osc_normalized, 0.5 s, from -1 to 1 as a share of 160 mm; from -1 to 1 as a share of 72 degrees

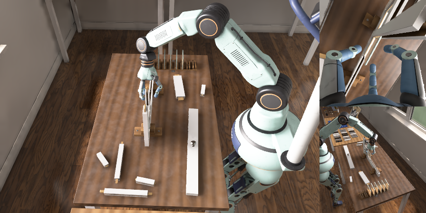R 505 -161 163, -1 34 -94, 100 0 -1, 60, tips 0 -38 146, 33 19 146, -32 19 146. Base. Camera 414 805 1097, 2 -69 -72, -100 -3 0

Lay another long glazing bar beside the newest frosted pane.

[0.446, 0.218, 0.230, -0.105, -0.035, 0.229, 0.16, 0.000, 0.000, 0.000, 0.000, 0.000, 0.000, 0.000, 0.000, 0.000, 0.000, 0.000, 0.000]
